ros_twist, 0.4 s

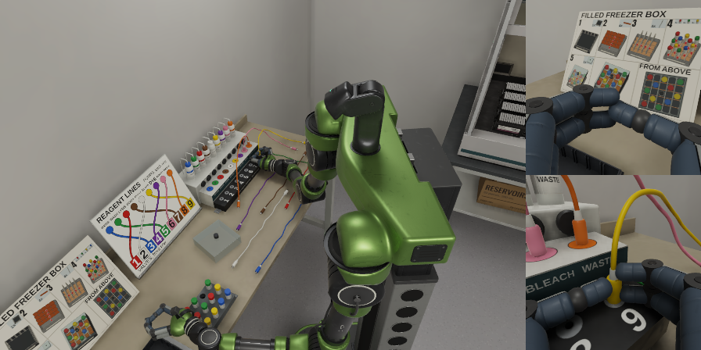R 339 -874 855, 39 -92 -7, -91 -40 8, 3, tips 0 -10 124, 12 10 130, -12 11 130. L 689 91 953, 100 -9 -2, -9 -99 -7, 0, tips 0 5 128, 12 -4 131, -12 -4 131. Base. Camera 233 731 2121, 4 -75 -67, -100 1 -7

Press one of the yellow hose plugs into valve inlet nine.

right_twist: {linear: {x: 0.000, y: -0.002, z: -0.001}, angular: {x: 0.00, y: 0.00, z: 0.00}}
right_gripper: {position: 0.000}
right_thumb: {thumb_x: 0.000, thumb_y: 0.000, thumb_z: 0.000}
right_index: {index_x: 0.000, index_y: 0.000, index_z: 0.000}
right_middle: {middle_x: 0.000, middle_y: 0.000, middle_z: 0.000}
left_twist: {linear: {x: 0.000, y: 0.000, z: 0.000}, angular: {x: 0.00, y: 0.00, z: 0.00}}
left_gripper: {position: 0.000}
left_thumb: {thumb_x: 0.000, thumb_y: 0.000, thumb_z: 0.000}
left_index: {index_x: 0.000, index_y: 0.000, index_z: 0.000}
left_middle: {middle_x: 0.000, middle_y: 0.000, middle_z: 0.000}
cmd_vel: {linear: {x: 0.000, y: 0.000}, angular: {z: 0.000}}
